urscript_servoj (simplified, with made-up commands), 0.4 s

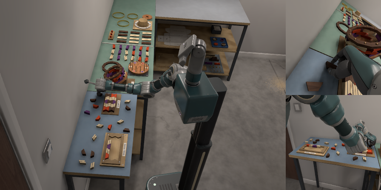R joints 21 31 5 69 -13 -89 98, 497 -559 23, 15 -9 -98, -35 -94 4, 7, tips 15 30 124, 16 59 126, 7 44 72, -10 40 64, -21 39 58. Torso joints 826. Base. Camera 570 1023 1433, -18 -72 -67, -98 20 5
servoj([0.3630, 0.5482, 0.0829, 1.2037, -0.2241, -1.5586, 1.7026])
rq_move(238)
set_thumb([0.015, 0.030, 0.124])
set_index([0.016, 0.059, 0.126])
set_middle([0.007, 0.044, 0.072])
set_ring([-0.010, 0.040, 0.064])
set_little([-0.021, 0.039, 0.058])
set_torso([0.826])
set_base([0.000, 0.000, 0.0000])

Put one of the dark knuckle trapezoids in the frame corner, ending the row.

servoj([0.3528, 0.5644, 0.0942, 1.2862, -0.2069, -1.6139, 1.6550])
rq_move(255)
set_thumb([0.016, 0.043, 0.120])
set_index([0.018, 0.047, 0.122])
set_middle([0.007, 0.044, 0.068])
set_ring([-0.010, 0.040, 0.061])
set_little([-0.020, 0.040, 0.055])
